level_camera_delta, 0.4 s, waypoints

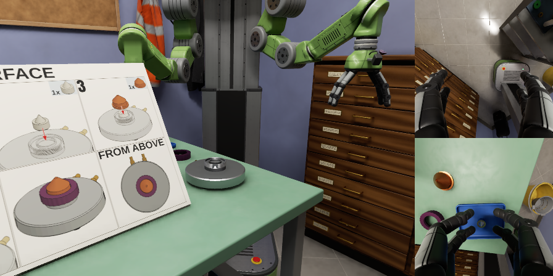R -212 197 849, -1 100 -1, -78 0 62, 34, tips 18 -25 147, 18 25 147, -18 24 147, -18 -25 146. L 455 125 864, 0 100 0, -99 0 10, 126, tips 18 74 147, 18 -74 147, -18 -74 147, -18 74 147. Base. Camera 270, 0 26 96, 100 1 0

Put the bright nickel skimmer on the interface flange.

R541501534501513499500t500500500i500500500m500500500r500500500 L499500500500500500500 B500500501
